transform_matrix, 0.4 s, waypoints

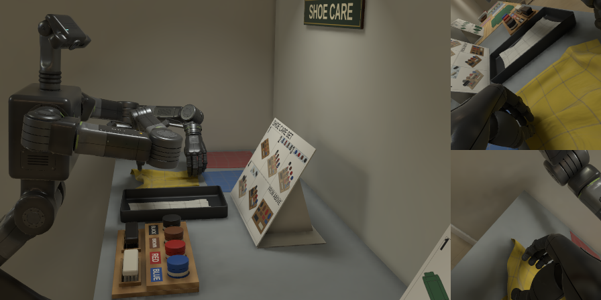R 280 205 69, 0 3 -100, -1 100 3, 48, tips 15 15 124, 21 79 126, 4 78 125, -13 79 122, -28 81 110. L 465 200 31, 0 -2 -100, 0 100 -2, 3, tips 15 -38 125, 21 -56 125, 4 -56 125, -13 -56 122, -27 -58 109. Base. Camera 328 -1640 602, 14 96 -25, 99 -14 0
right matrix: -1.000 -0.006 -0.001 0.280 -0.006 1.000 0.031 0.205 0.001 0.031 -1.000 0.069; gripper: 0.048; thumb: 0.015 0.015 0.124; index: 0.021 0.079 0.126; middle: 0.004 0.078 0.125; ring: -0.013 0.079 0.122; little: -0.028 0.081 0.110
left matrix: -1.000 -0.002 -0.001 0.465 -0.002 1.000 -0.022 0.200 0.001 -0.022 -1.000 0.031; gripper: 0.003; thumb: 0.015 -0.038 0.125; index: 0.021 -0.056 0.125; middle: 0.004 -0.056 0.125; ring: -0.013 -0.056 0.122; little: -0.027 -0.058 0.109
base: 0.000 0.000 0.000

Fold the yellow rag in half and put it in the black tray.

right thumb: 0.015 0.016 0.124; index: 0.021 0.078 0.126; ring: -0.013 0.078 0.122; little: -0.028 0.081 0.109
left matrix: -1.000 -0.002 -0.002 0.465 -0.002 1.000 -0.022 0.200 0.002 -0.022 -1.000 0.040; gripper: 0.013; thumb: 0.015 -0.031 0.125; index: 0.021 -0.063 0.125; middle: 0.004 -0.063 0.125; ring: -0.013 -0.064 0.122; little: -0.027 -0.065 0.109
